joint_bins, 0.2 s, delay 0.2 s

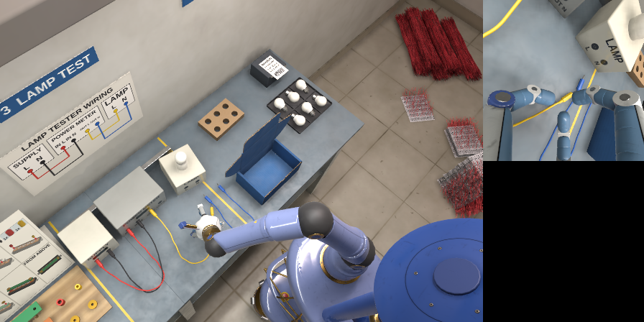R joints -52 31 7 106 -60 47 173, 451 349 78, 60 -14 -79, 22 -92 32, 27, tips 0 -21 133, 18 11 133, -18 11 132. Torso joints 457. Base. Camera 68 539 1437, 33 -29 -90, -54 -84 7

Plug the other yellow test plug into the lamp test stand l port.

118 125 112 135 134 118 126 48 128 128 128 128 128 128 128 128 128 128 128 128 128
